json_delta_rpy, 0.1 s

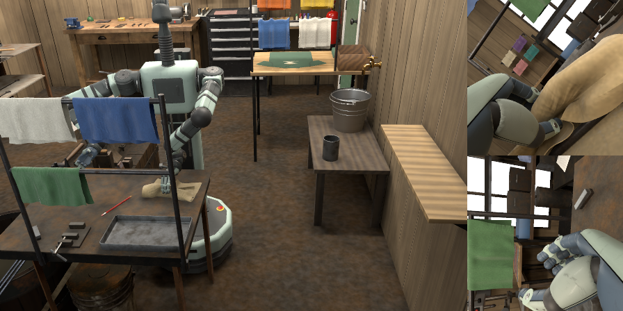R 508 -313 948, 80 39 45, 59 -54 -59, 39, tips 13 14 104, 18 65 105, 3 66 105, -11 66 102. L 474 -4 746, 60 -11 -79, -78 16 -61, 2, tips 13 -32 103, 17 -46 105, 3 -47 104, -11 -56 102. Base. Camera 1969 364 1724, -88 -3 -47, -1 100 -4

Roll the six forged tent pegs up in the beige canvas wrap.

{"left": {"position": {"x": 4.2, "y": -0.6, "z": 0.9}, "rotation": {"roll": -0.5, "pitch": -2.8, "yaw": 0.3}, "grip": 0.00, "thumb": {"thumb_x": 0.9, "thumb_y": -1.3, "thumb_z": -0.9}, "index": {"index_x": 0.1, "index_y": 1.1, "index_z": -0.1}}}
